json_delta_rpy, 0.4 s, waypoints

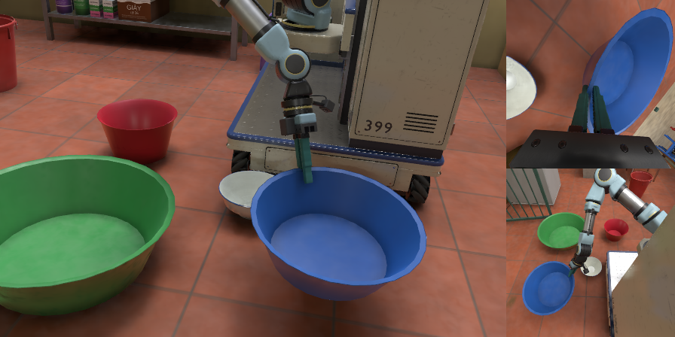R 647 -56 205, 39 25 -89, 73 50 46, 7. Camera 1549 -42 724, -86 -13 -49, -18 98 6

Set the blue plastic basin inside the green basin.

{"arm": {"position": {"x": 8.4, "y": -146.7, "z": 52.7}, "rotation": {"roll": 0.3, "pitch": -0.8, "yaw": -20.0}, "grip": 0.00}}
